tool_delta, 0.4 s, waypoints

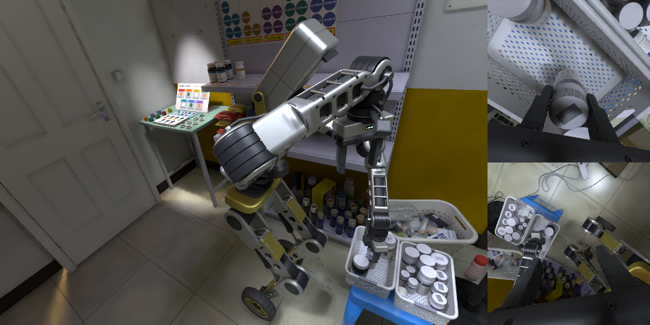R 222 337 460, 0 100 0, -98 0 -18, 70. L 409 928 608, 0 100 -1, -8 -1 -100, 43. Base. Camera 1448, -8 53 84, 99 15 0

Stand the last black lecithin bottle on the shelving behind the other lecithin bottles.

R500500500 L498497349500500500490
